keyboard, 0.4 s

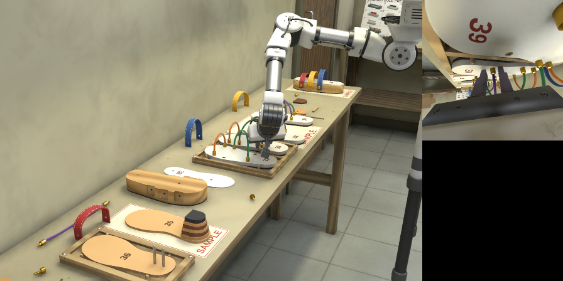R 170 612 1505, -2 69 73, -99 6 -9, 24. Base. Camera 659, 0 37 93, 100 0 0

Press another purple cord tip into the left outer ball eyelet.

> r9 s9
